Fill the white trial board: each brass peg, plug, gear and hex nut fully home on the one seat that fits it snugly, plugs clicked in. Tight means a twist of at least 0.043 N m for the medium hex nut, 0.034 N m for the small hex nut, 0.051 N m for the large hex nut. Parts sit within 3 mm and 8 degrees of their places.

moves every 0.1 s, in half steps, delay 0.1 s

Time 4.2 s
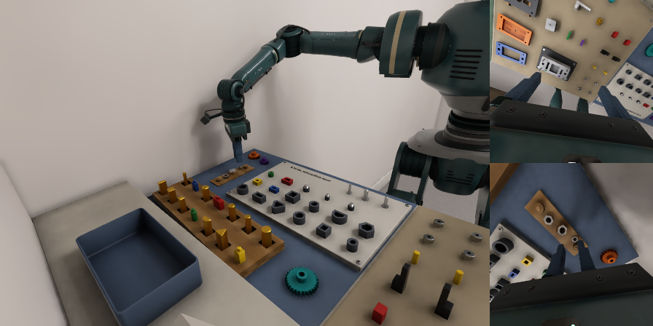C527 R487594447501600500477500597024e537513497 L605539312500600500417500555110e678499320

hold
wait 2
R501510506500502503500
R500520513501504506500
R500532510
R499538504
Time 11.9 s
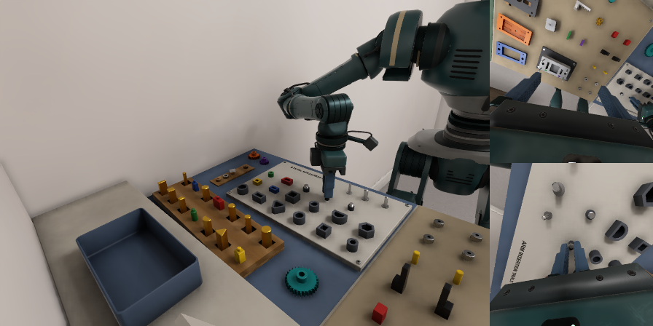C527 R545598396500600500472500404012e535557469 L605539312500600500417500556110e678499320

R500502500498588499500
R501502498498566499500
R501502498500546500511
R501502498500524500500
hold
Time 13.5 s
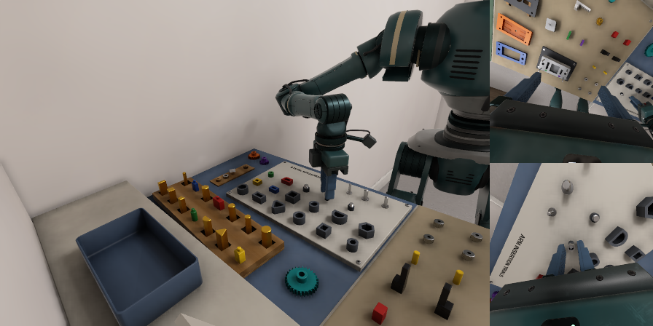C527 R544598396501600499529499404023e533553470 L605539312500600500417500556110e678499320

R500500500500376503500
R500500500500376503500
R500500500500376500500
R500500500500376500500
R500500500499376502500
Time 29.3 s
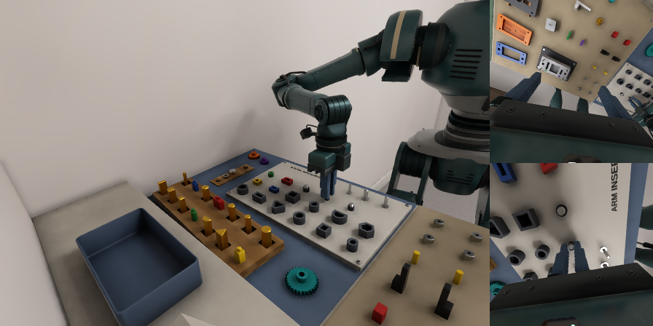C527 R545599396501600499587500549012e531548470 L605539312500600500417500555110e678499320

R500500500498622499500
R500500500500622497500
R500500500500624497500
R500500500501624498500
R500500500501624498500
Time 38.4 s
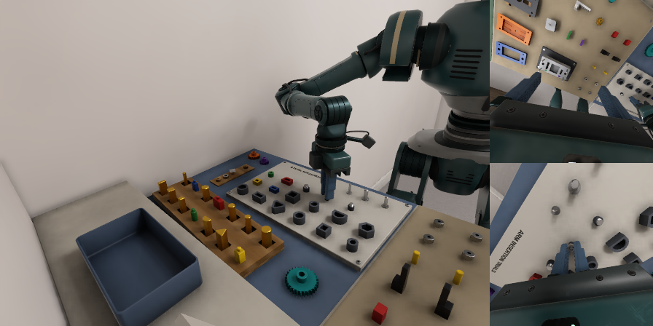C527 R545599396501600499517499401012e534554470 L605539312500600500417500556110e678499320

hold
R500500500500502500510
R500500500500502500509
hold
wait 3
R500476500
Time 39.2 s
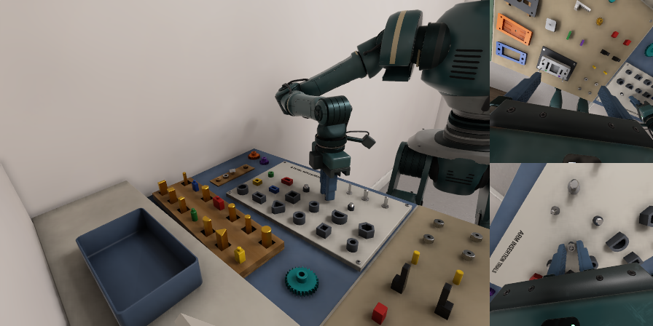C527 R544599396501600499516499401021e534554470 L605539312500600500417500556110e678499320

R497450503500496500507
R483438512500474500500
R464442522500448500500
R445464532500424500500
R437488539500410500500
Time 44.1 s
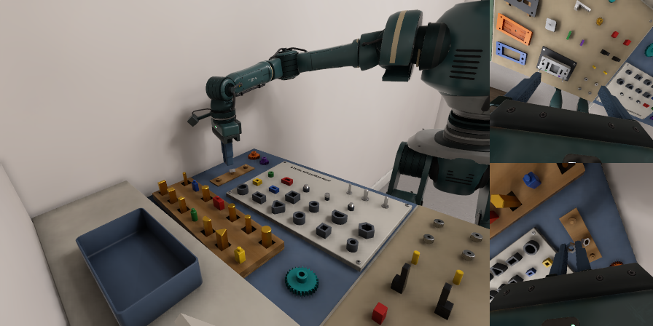C527 R484586431499600499458500591016e533529489 L605539312500600500417500556110e678499320

R600494432501466498500
R603500429501466498500
R604500428500466500500
R603500429500466500500
R604500428500464500500
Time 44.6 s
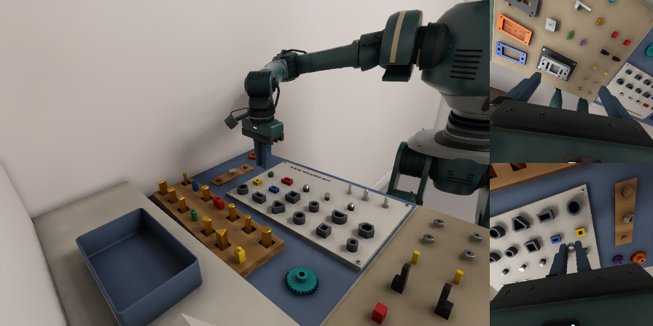C527 R511585413498600500432499573016e532533486 L605539312500600500417500555110e678499320

R604502428500464500500
R603502429500466500500
R603500429498466499500
R604500430501466498500e494540417
R601502431500466500500e495524412
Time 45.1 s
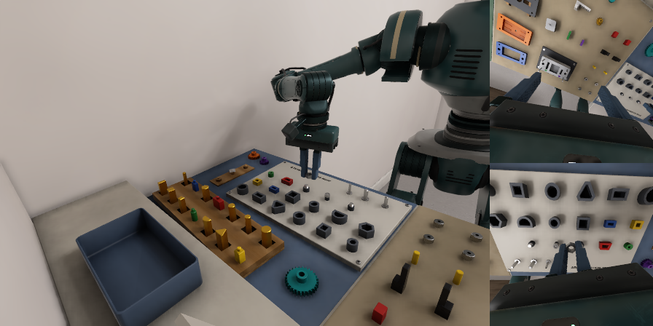C527 R539586395499600500412499548016e530546468 L605539312500600500417500556110e678499320

R593514437500468500500e498514418
R577530447500474500500
R547544469498484499500
R519546487
R503530500
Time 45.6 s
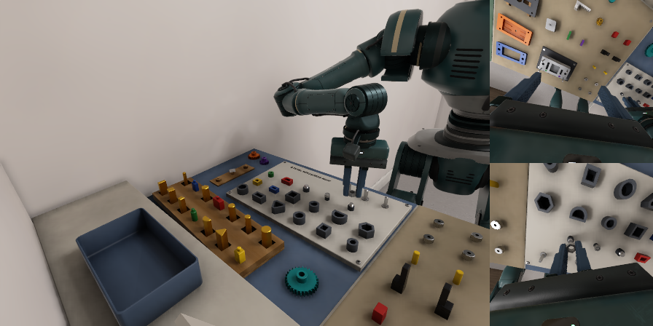C527 R556594384499600500405499531016e531551453 L605539312500600500417500555110e678499320

R499512502500500500500
hold
R500500500
R500500500
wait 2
R500502500
R500504500500500497500
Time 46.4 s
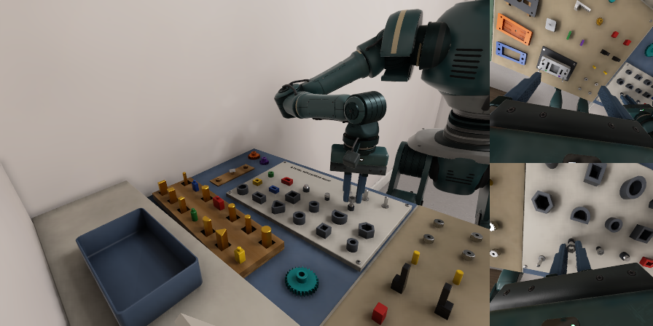C527 R555595384499600500405499530016e532552454 L605539312500600500417500555110e678499320

R500508500
R499510502500500497500
R499510502
R500508500
hold
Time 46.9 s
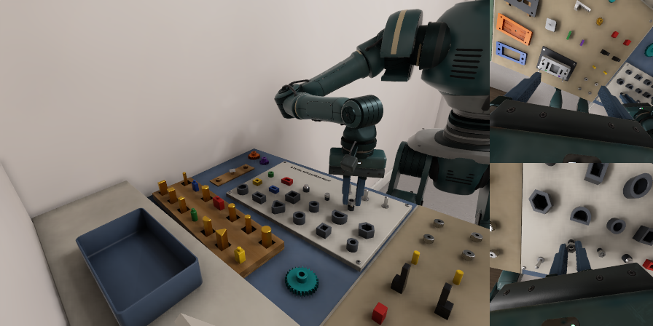C527 R555598384500600499405501530016e532552455 L605539312500600500417500555110e678499320

hold
R498502499500536500500
R500500500500572500500
R500500500500598500500
R500500500500608500500
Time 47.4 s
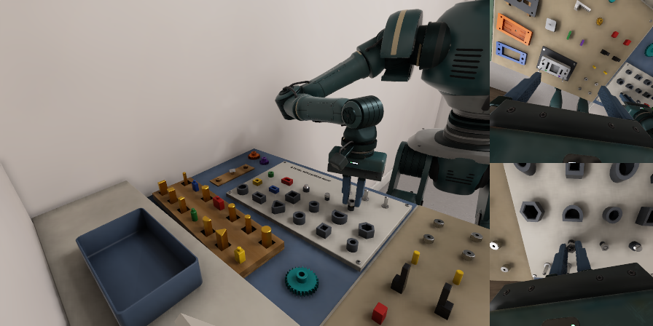C527 R556598384500600500427500568016e533554454 L605539312500600500417500555110e678499320

R498500499500614500500
R498500499498614499500
R500500500498614499500e502504501
R500500500498614499500
R500500500498614499500e503506500
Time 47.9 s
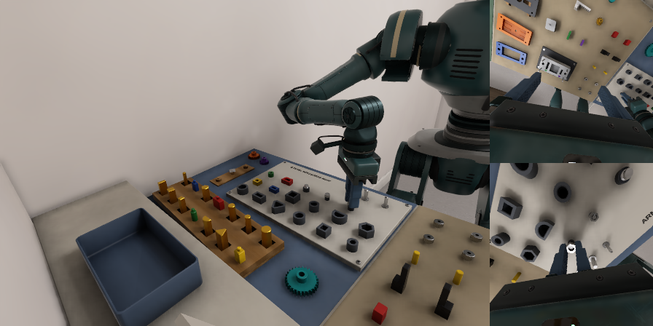C527 R556598384500600500521500598016e534557454 L605539312500600500417500555110e678499320

R500500500500614500500e500500500
R500500500500614500500
R500502500498614499500e499498502
R500502500498614499500e497494500
R500502500500614500500
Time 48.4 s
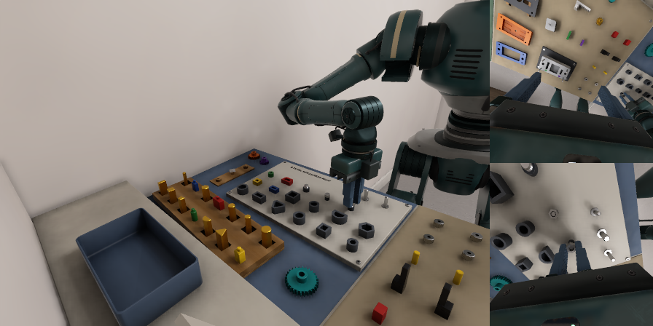C527 R555598384501600500595499532016e534557454 L605539312500600500417500555110e678499320

R500502500500616500500e500498500
R500502500500614500500
R500502500500614500500e502504501
R500502500500614500500e499498502
R500502500500614500500
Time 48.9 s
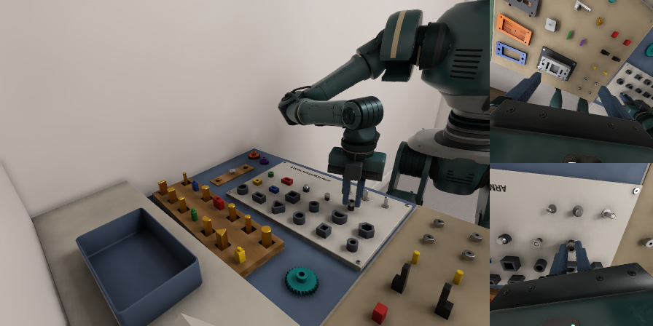C527 R555598384500600500575500434016e534557454 L605539312500600500417500556110e678499320

R500502500498614499500e499498502
R500502500498614499500e499498502
R500502500500616500500
R500502500500616500500e500498500
R500502500500612500500
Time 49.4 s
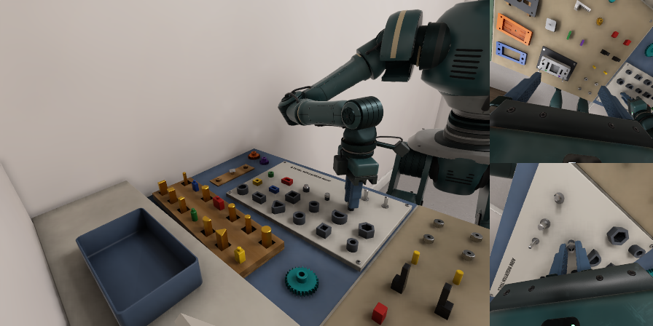C527 R555598384500600500481500402016e534557454 L605539312500600500417500555110e678499320

R500502500500602500500
R500500500500586500500
R500500500498564499500
R500500500500546500511
R500500500500524500500
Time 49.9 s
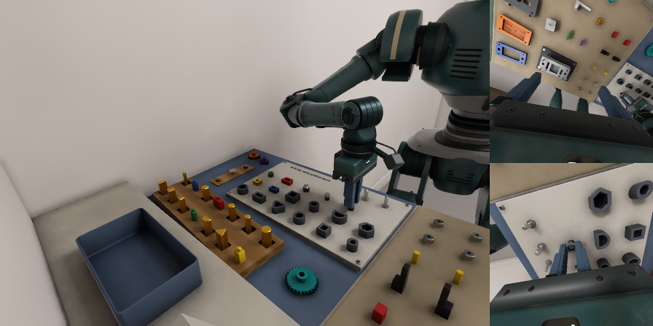C527 R555598384501600500422501437018e536560454 L605539312500600500417500556110e678499320

hold
hold
R500500500500500500500
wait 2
R501500498500464500500
R501500498500426500500
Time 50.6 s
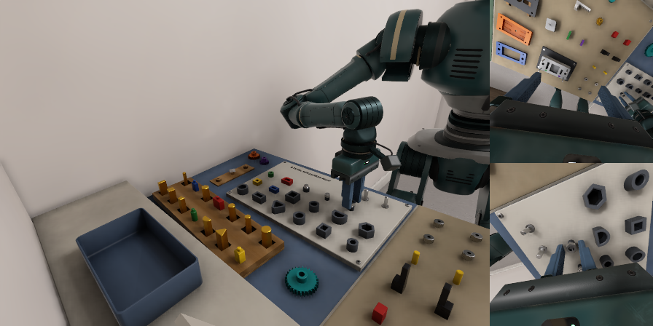C527 R556598384501600500425501433027e536560454 L605539312500600500417500555110e678499320

R498500499500400500500
R500500500500386500500
R500498500500378500500
R500500500500376500500
R500500500500378500500
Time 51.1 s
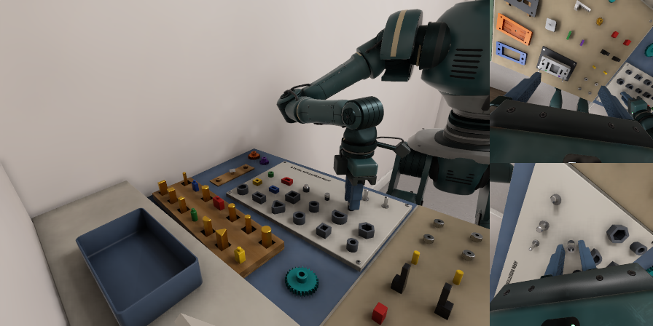C527 R556598384501600500518500402027e533554454 L605539312500600500417500555110e678499320

R500500500499378502500
R500500500500376500500
R499500502500378500500
R499500502500378500500
R500500500500376500500
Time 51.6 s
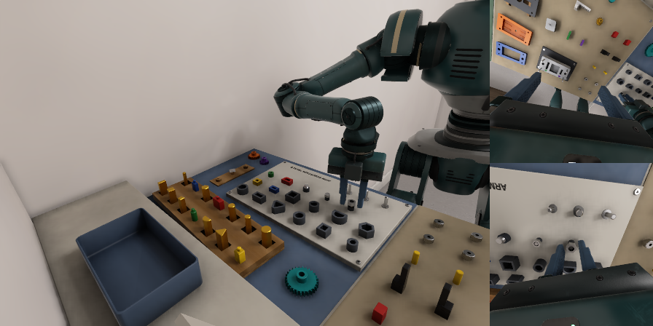C527 R555598384501600500596499473027e531550454 L605539312500600500417500555110e678499320

R500500500500376500500
R500500500500378500500
R500500500500376500500
R500498500500376500500
R498498499500378500500
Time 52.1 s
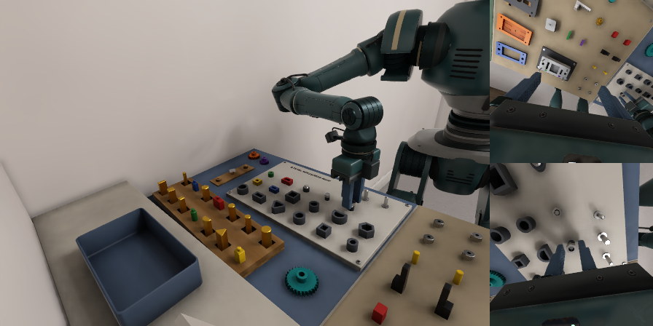C527 R555598384501600500566500575027e529546454 L605539312500600500417500556110e678499320

R500500500500378500500
R500500500500376500500
R500500500500378500500
R500500500500378500500
R500500500500380500500
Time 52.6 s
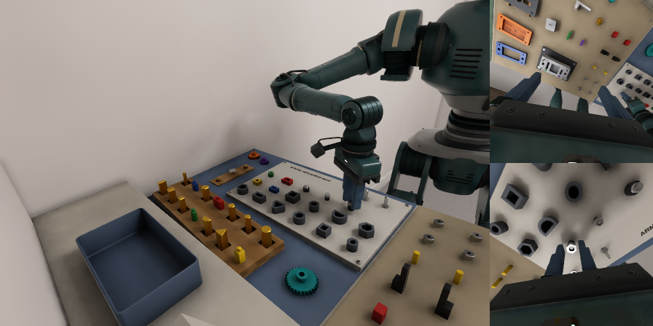C527 R555598384501600500462501592027e528543454 L605539312500600500417500555110e678499320

R500500500500394500500
R500500500499412502500
R500500500499434502500
R500500500500454500481
R500500500500476500500
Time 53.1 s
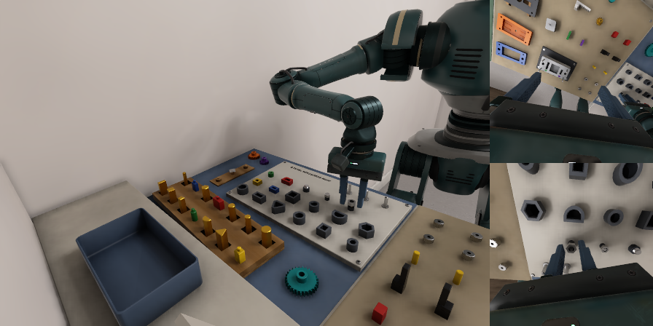C527 R555598384501600499410501543022e528541454 L605539312500600500417500555110e678499320

R500500500500492500500
hold
R500500500500506500500
R500500500500536500500
R500500500500570500500
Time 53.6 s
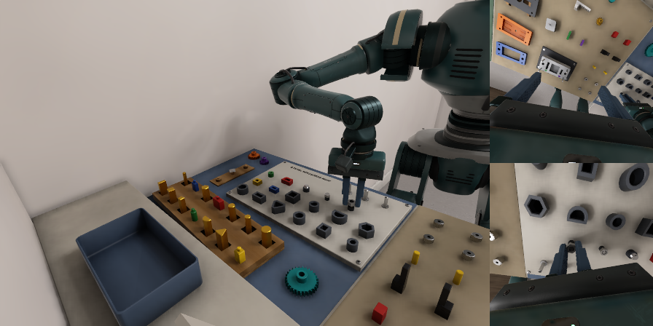C527 R555598384501600499413501549016e528541454 L605539312500600500417500555110e678499320

R500500500500598500500
R500500500501614498500
R500500500501622498500
R500500500500624500500e500506503
R500500500498624499500
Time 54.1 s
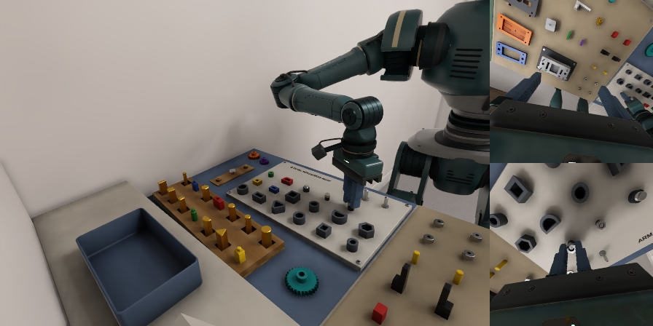C527 R555598384501600500495500600016e529544454 L605539312500600500417500555110e678499320

R500500500498624499500
R500500500500622500500
R500500500500622500500
R500500500498624499500
R500500500498624499500
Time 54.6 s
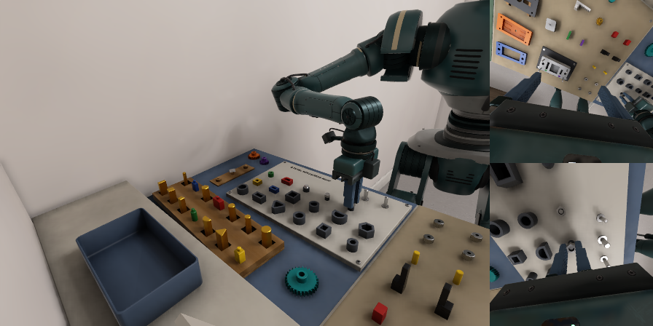C527 R555598384501600500588499548016e530547454 L605539312500600500417500555110e678499320

R501500498500622500500
R501500498500622500500
R500500497498622499500
R498500499498622499500
R498500499498624499500e504510501
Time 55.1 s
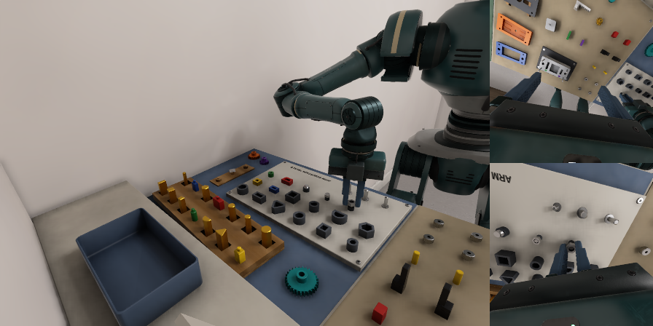C527 R556598384501600500582499442016e531552455 L605539312500600500417500556110e678499320

R500500497500624500500
R500500497500624500500
R498500499498622499500
R498500499498622499500
R498500499498620499500
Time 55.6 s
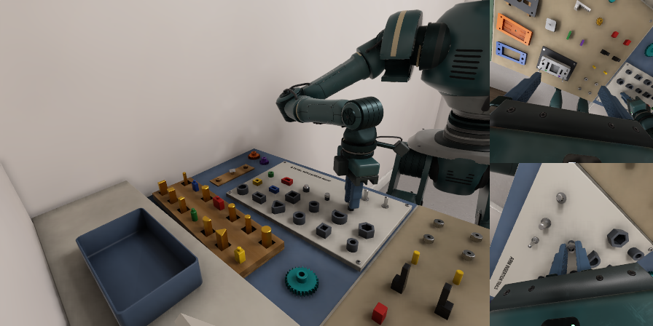C527 R556598384501600500484500401016e533556455 L605539312500600500417500555110e678499320

R498500499498606499500
R498500499500590500500
R498500499500568500500
R500500500500546500511
R500500500500524500500
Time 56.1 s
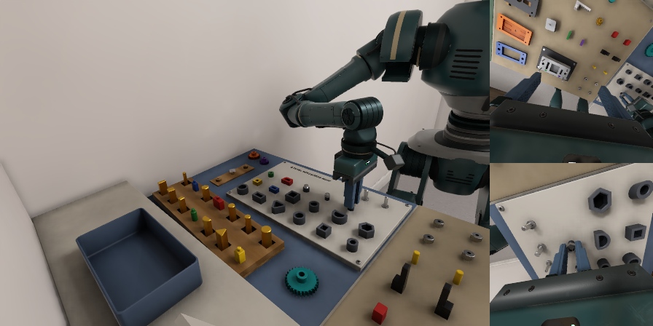C527 R555598384501600500422500438021e536560454 L605539312500600500417500556110e678499320

hold
hold
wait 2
R500500500500464500500
R500500500500428500500
R500500500500400500500
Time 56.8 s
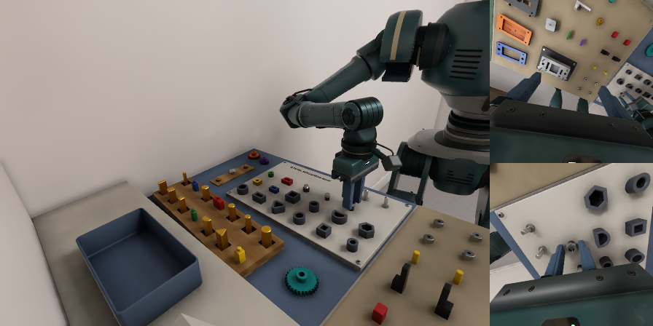C527 R556598384501600500431500428027e535558454 L605539312500600500417500556110e678499320

R500502500500386500500
R498500499499378502500
R500500500499378502500
R502500501500378500500
R500500500500376500500
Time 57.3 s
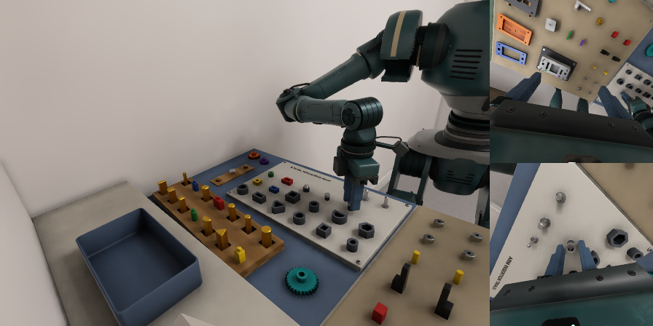C527 R556598384501600499528499404027e532553455 L605539312500600500417500555110e678499320

R500500500500376500500
R500500500499378502500
R500500500499378502500
R500500500500378500500
R500500500500376500500
